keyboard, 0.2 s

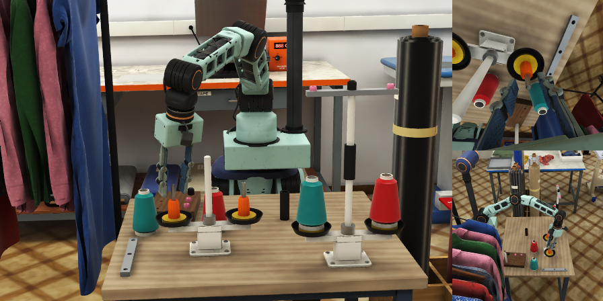R -136 485 1493, -14 97 21, -85 -1 -52, 42. Base. Camera 656, -1 26 97, 100 2 0

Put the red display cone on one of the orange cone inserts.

> d7 r35 w10 k1 e2 l1
